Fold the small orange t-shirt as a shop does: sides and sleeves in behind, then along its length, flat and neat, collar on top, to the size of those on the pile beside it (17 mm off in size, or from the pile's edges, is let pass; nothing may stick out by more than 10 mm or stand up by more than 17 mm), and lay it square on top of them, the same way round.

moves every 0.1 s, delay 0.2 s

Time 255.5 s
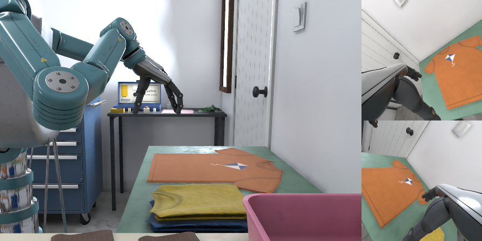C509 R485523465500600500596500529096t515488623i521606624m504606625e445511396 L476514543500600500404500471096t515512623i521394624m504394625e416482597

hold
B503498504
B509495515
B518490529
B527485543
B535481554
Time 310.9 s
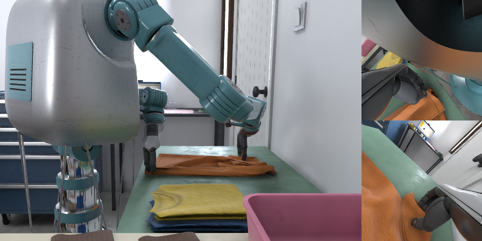C509 R560574530500600501506499600031t515524625i521569626m504569625e528514443 L478571485500598521492480598000t513456622i521445624m505446625e436516555

Rt501517494i499489497m500494498
Rt502517494i499489497m500494499
Rt501512496
R500502500t501508497i500492498
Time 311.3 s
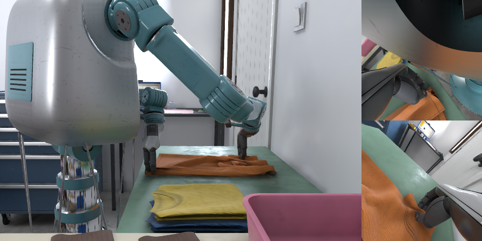C509 R560575530500600500505500600004t516542620i520559623m504562623e528514443 L478571485500598520492480598000t513456622i521445624m505446625e436516555

Rt500504499i500494499m500498500
Rt500501500i500497500m500499501
R500503499t500500501
Rt500499501i500499500
Rt500501500i500498500
R500503499t500508497i500494498m500497499
Rt501515494i500489496m500495498
Rt503525488i500483493m501491497
Rt503527486i499481491m501492496
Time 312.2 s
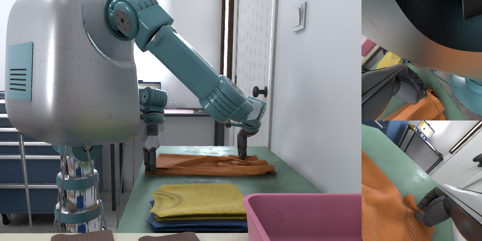C509 R560575530500600501506499600002t516541622i521557624m504558623e528514443 L478571485500598520492480598000t513456622i521445624m505446625e436516555

Rt503527486i498481491m500492497
Rt503527486i498480491m500492497
R500502499
Rt504528485i499479490m501491496
Ri499478490
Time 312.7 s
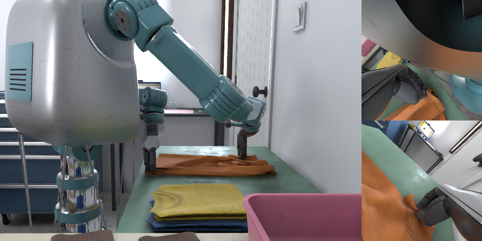C509 R560574530500600501505499600000t515543622i519557624m504556624e528514443 L478571485500598520492480598000t513456622i521445624m505446625e436516555

hold
Rm500491496
Rt503529485
Rm500491496
Rt503529484i496479490
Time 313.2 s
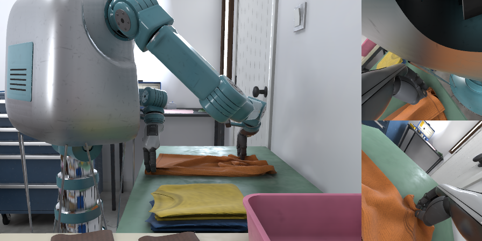C509 R560574530500600501506499600000t517543622i524556624m504555623e528514443 L478571485500598521492480598000t513456622i521445624m505446625e436516555

R500501500t503529484
R500500501500499500500i497478490m500491496
R500497502
R499494502499499500500t505530484i499477489
R499492503499498500500m501491496
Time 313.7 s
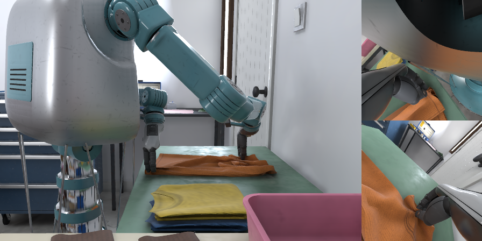C509 R560574530500600501505499600000t515543622i520556625m504554624e528514443 L478571485500598520492480598000t513456622i521445624m505446625e436516555

R499491505500498500500
R498492506500498500500t504531483m501490495
R498493506500498500500
R498495506500497500500
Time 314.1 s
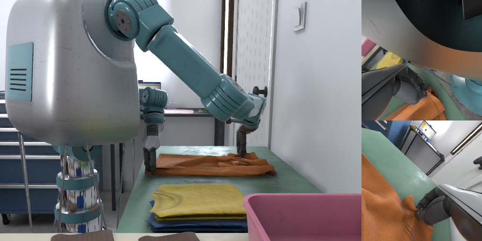C509 R559570532500600500502500600000t516543623i522556625m504554624e529513445 L478571485500598521492480598000t513456622i521445624m505446625e436516555

R497497507500497500500i497477488
R497499507501496500500
R497499507502496500500t504531483
R497499508502496500500i497477489
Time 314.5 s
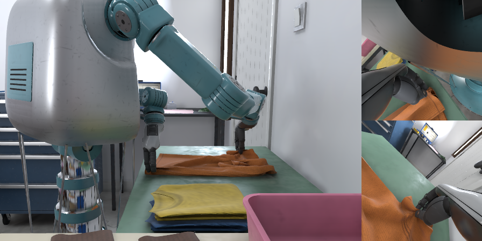C509 R558569534500600500498500600000t516543623i522556625m503554624e530513447 L478571486500598521492480598000t513456622i521445624m505446625e436516555

R497499509501496500500
R497500509501495500500
R497500509502495500500i498476488
R497499509502496500500
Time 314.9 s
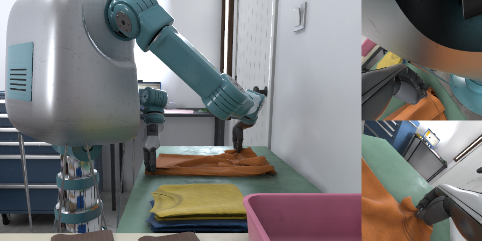C509 R557569538500600502492498600000t515543623i521556625m503554624e530513450 L478571486500598521492480598000t513456622i521445624m505446625e436516555

R496499510501496500500
R496500510501496500500
R496500511501496500500
R496500511502495500500
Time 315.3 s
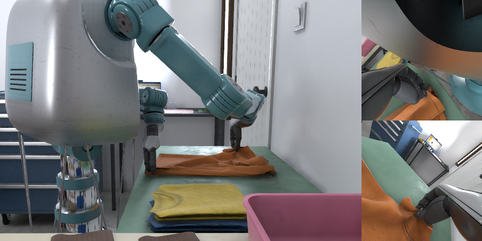C509 R555568543500600505485495599000t516543623i522555625m503554624e530513454 L478571486500598521492480598000t513456622i521445624m505446625e436516555

R496500511502495500500
R496500511501496500500
R497500511501497499500
R497500510501497500500
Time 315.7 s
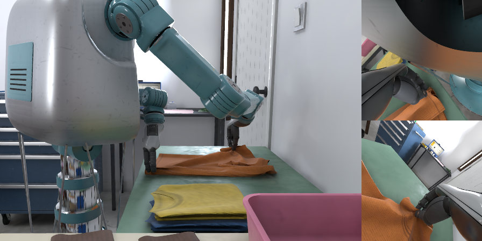C509 R553568547500600507478493597000t516543623i522555625m503553624e529513459 L478571485500598521492480598000t513456622i521445624m505446625e436516555

R497500508501498500500
R498500506501498500500
R499500504
hold
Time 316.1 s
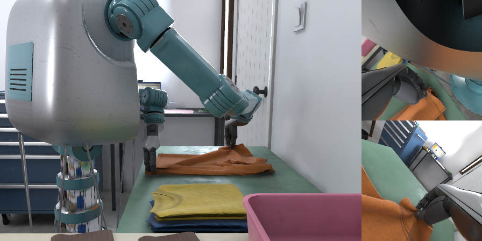C509 R552569551500600508475492596000t516543623i522555625m503553624e529513462 L478571486500598521492480598000t513456622i521445624m505446625e436516555

hold
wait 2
R500503500
R500505501499500500500
R500507502
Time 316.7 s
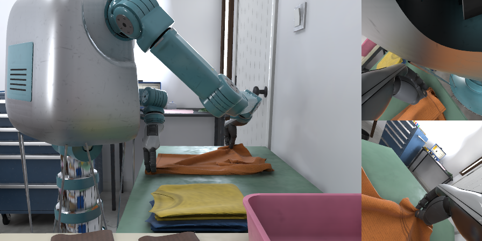C509 R552569552500600508474492596000t516543623i522555625m503553624e529513463 L478571486500598521492480598000t513456622i521445624m505446625e436516555

R500507502499500499500
R499507501498500499500
R500505501
R500502502t503523489i498482492m501494497
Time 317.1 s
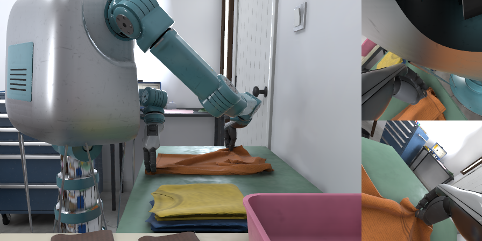C509 R552572552500600506474494596000t516543623i522555625m503553624e528513465 L478571486500598521492480598000t513456622i521445624m505446625e436516555

R500500502t500507497i499494497m501500500
Rt499492501i498504500m501507501
R500500501t498490501i498505500m500507501
Rt499490501i498505500m500507501
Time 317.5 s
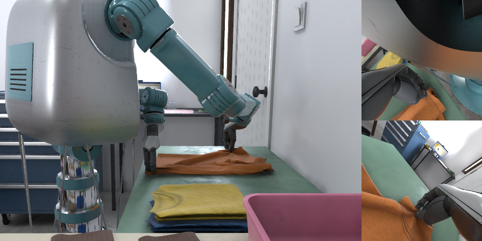C509 R552572553500600505474495596001t516541623i522556625m504556624e528513466 L478571486500598521492480598000t513456622i521445624m505446625e436516555

Ri499504500m500503501
Rt500496500i500504500m500503500
Ri501503500m500503500
Rt500496500i501505500m500505500
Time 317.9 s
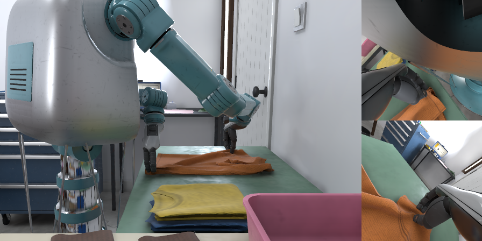C509 R552572553500600505474495596016t515531624i520562625m504562625e528513466 L478571486500598520492480598000t513456622i521445624m505446625e436516555

hold
Rm500502500
Rt500497500i500503500m500503500
Rt500496500i500503500m500503500
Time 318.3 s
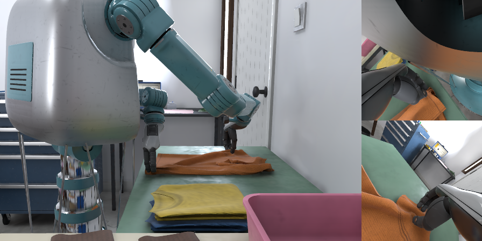C509 R552572553500600506474495596025t515527624i522567625m504567625e528513466 L478571486500598520492480598000t513456622i521445624m505446625e436516555

hold
hold
Rt500496500i500503500m500503500
Rm500503500
hold
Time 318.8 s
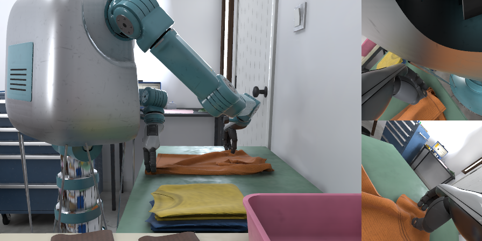C509 R552572553500600505474495596032t515523624i522570625m504570625e528513466 L478571486500598520492480598000t513456622i521445624m505446625e436516555

hold
Rt501497501i500503501m500503500
Rt501497501i500504501m500504500
Rm500503500
Rt500499500i499501500
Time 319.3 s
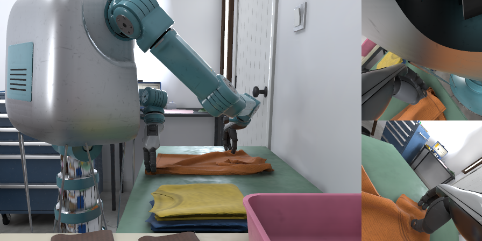C509 R552572553500600505474495596041t515519624i522575626m504575625e528513466 L478571486500598520492480598000t513456622i521445624m505446625e436516555

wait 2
R500497500
R500494500499501500500t500499500
R501490499
R501487499499501500500i500501500m500501500
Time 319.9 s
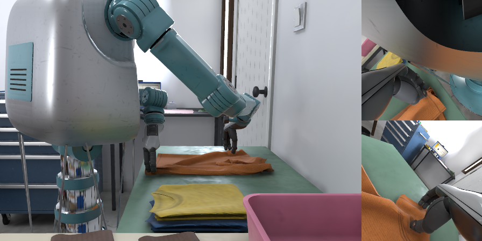C509 R552571553500600505475495597044t515518625i521576626m504576625e528513466 L478571486500598520492480598000t513456622i521445624m505446625e436516555

R501484498498502501500
R501482497498503501500t500499500m500501500
R501481496498503500500
R501481495498503500500
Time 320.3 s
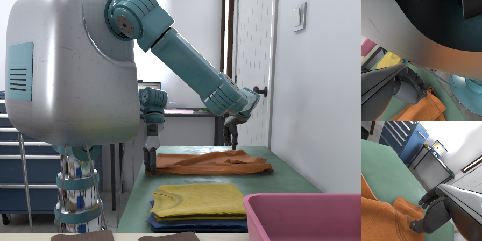C509 R552565552500600503477497597045t515517625i521577626m504577625e530511464 L478571486500598520492480598000t513456622i521445624m505446625e436516555

R501481494498503500500
R502482493498504500500
R502482491498505500500
R502483488498505500500
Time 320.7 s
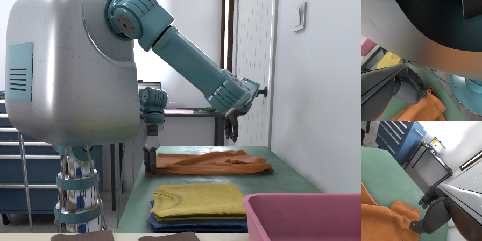C509 R553557550500600500482500598046t515517625i521577626m504577625e533509460 L478571486500598520492480598000t513456622i521445624m505446625e436516555

R501484485498505500500
R502484483499505500500
R503484480499505500500
R503485477498506500500
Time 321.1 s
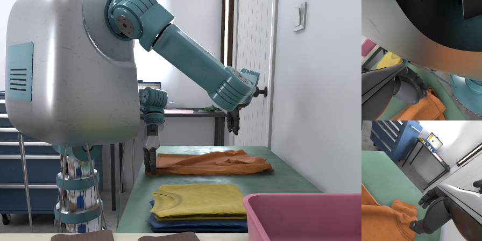C509 R554550544501600498489503599046t515517625i521577626m504577625e535507454 L478571486500598520492480598000t513456622i521445624m505446625e436516555

R503485475498506500500
R503486473499505500500
R503486470499505500500
R503487468498506501500
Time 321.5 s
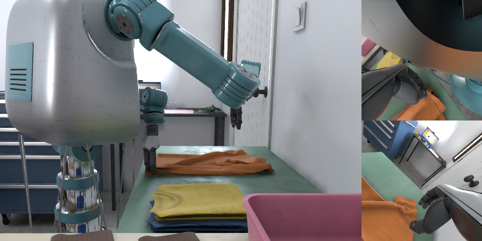C509 R555542532501600496499504600046t515516625i521577626m504577625e536504443 L478571486500598520492480598000t513456622i521445624m505446625e436516555

R504488466498506501500
R504488464498505500500
R504489464498505500500
R504491466499505500500
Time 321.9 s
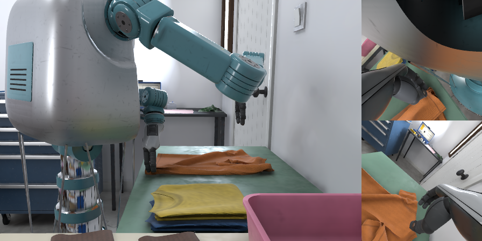C509 R556538519500600494507506600046t515516625i521577626m504577625e536497429 L478571486500598520492480598000t513456622i521445624m505446625e436516555

R504493470499504500500e498473470
R503494474499503500500
R502496480499503500500
R501497486
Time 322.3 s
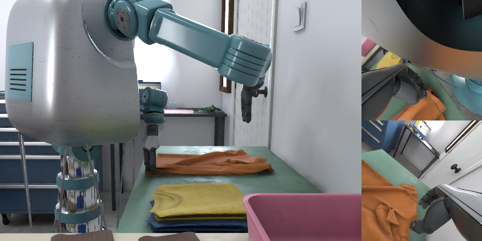C509 R558533504500600492514508599046t515516625i521577626m504577625e535486416 L478571485500598520492480598000t513456622i521445624m505446625e436516555

R501498492
hold
hold
hold
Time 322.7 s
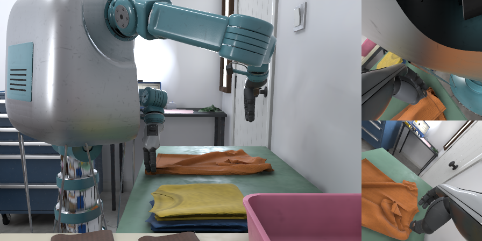C509 R558532500500600491515508598046t515516625i521577626m504577625e534481412 L478571486500598520492480598000t513456622i521445624m505446625e436516555

R501503498501500500500
R503505495502500500500
R505508491504499500500
R506510488506499500500t500501500m500499500
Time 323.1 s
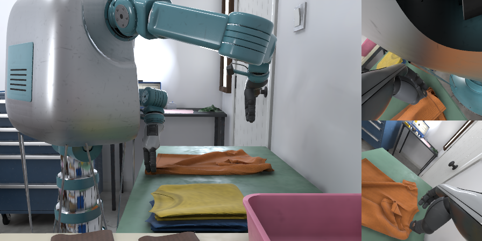C509 R559534499500600494515506599046t515516625i521577626m504577625e534480411 L478571486500598520492480598000t513456622i521445624m505446625e436516555

R507512487507498500500
R508515486509498500500i500499500
R509516485510498500500m500499500
R509517485510498500500t500501500i500498500
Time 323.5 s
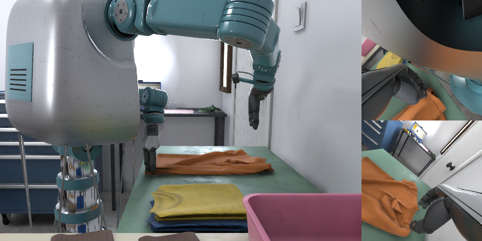C509 R562540493500600506512495599044t515517625i521576626m504576625e533470406 L478571485500598520492480598000t513456622i521445624m505446625e436516555

R510517487510498500500m500499500
R509518488510498500500
R508517489511498499500t500501500m500499500
R507516491511498499500i500499500
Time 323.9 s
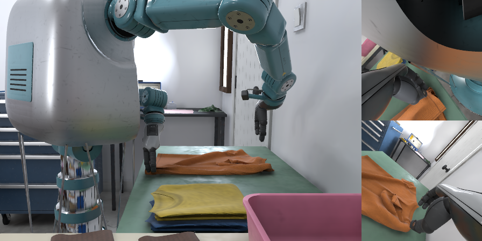C509 R566546489499598518510482598042t515518625i521575626m504576625e533466406 L478571486500598520492480598000t513456622i521445624m505446625e436516555

R506516493510498499500t500502500m500499500e490532494
R505516495511498499500m500498500e484542493
R503516494511498500500e482545496
R502516496510498500500i500499500m500499500e482543500
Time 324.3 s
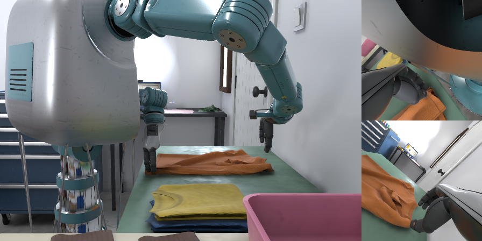C509 R569553486500594534507466594040t515519625i521574626m504574625e529478404 L478571486500598520492480598000t513456622i521445624m505446625e436516555

R501516498507498500500t500501500e485538504
R500515500505498499500e488532507
R500515502504499500500e490527509 L500500500
R499515504m500499500e492523510
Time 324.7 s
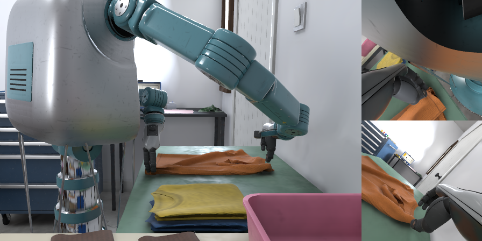C509 R569560485499589545504455589038t515520625i521573626m504573625e522495405 L478571486500598520492480598000t513456622i521445624m505446625e436516555

R500514506501500500500
R500513508501500499500
R500513509502500499500
R500512509t500501500i500499500
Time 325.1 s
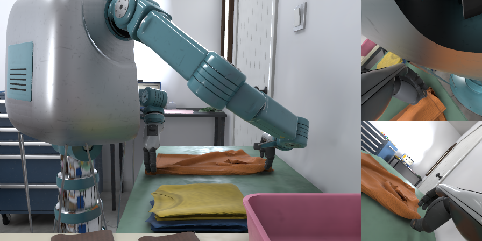C509 R569566488499588548503453588037t516520625i521573626m504572625e520503410 L478571486500598521492480598000t513456622i521445624m505446625e436516555

R500510508501499500500
R499508507
R499506506
R500504504
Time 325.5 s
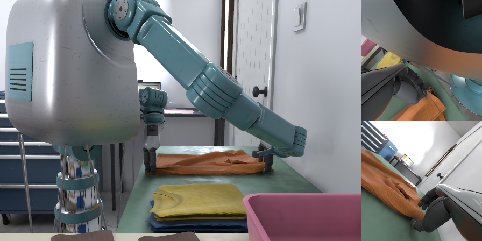C509 R569571492498587549502451587036t516521625i521572626m504572625e519508414 L478571485500598521492480598000t513456622i521445624m505446625e436516555

R501502502
hold
R500501500501500500500t499500500
hold
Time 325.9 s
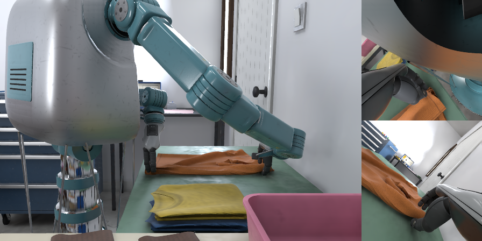C509 R569571492499587549502451587036t516522625i521572626m504572625e519509415 L478571485500598521492480598000t513456622i521445624m505446625e436516555

hold
R500500501t499500500i501498500
Rt499501500m500498500
hold
Rt500503500i500497500m500498500
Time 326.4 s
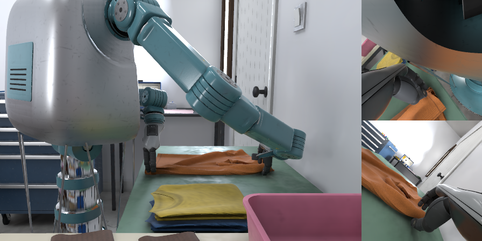C509 R569571493499587550502450587033t515523624i521570626m504571625e519509416 L478571485500598520492480598000t513456622i521445624m505446625e436516555

Rt501503499i500496499
R500501500t501511498i499491498m500496499
Rt500502500i500498500m500499500
Rt500507499i500495499m500498499
Rt500498501i500501501m500499501
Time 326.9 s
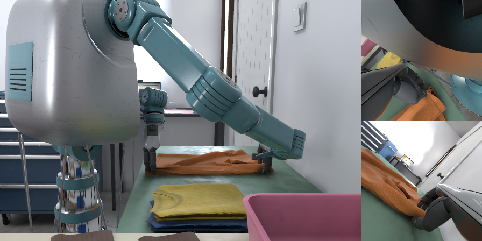C509 R569572493499587550502450587022t516529623i521564625m504568625e519509416 L478571485500598520492480598000t513456622i521445624m505446625e436516555

R500500501t500501500i500499500m500499500
Rt501509497i500494498m500496499
Rt500499500i500499500m500499500
Rt500505499i500497499m500498499
Rt501515495i499490497m500494498
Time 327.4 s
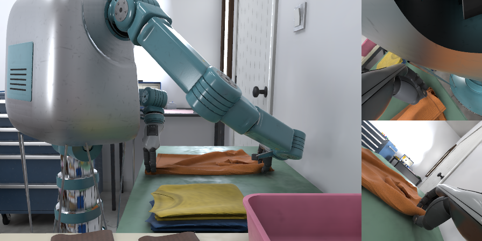C509 R569572493499587550502450587013t516535622i521560624m504565624e519509416 L478571485500598520492480598000t513456622i521445624m505446625e436516555

Rt503529487i499481492m500490496
Rt503525488i499483493m500491497
Rm500493498
Rt503524488i499482492
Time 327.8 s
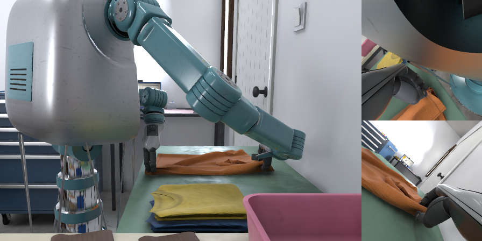C509 R569572493499587550502450587001t516541621i521556623m504559622e519509416 L478571485500598520492480598000t513456622i521445624m505446625e436516555

R500501501t503525488i499481492m501493498
Rt503525487i499480491m501492497
Rt502526487i496480491
Ri496479491m500491497
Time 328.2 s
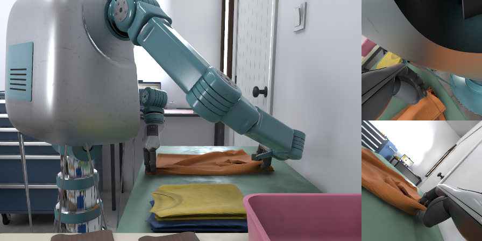C509 R569572493499587550502450587000t515543621i520557624m505558623e519510416 L478571485500598520492480598000t513456622i521445624m505446625e436516555

Ri501478490
Rt505527486i500477489m500490496
hold
Rt504528485
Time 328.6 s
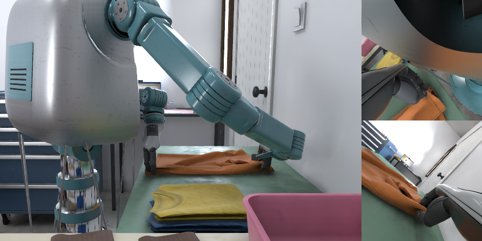C509 R569572493499587550502450587000t515543621i523556625m504558624e519510416 L478571485500598520492480598000t513456622i521445624m505446625e436516555

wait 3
Ri497477489
Rm501490495
hold
hold
R500497502 L500497502
R500494503 L500494504499500501500e496503502
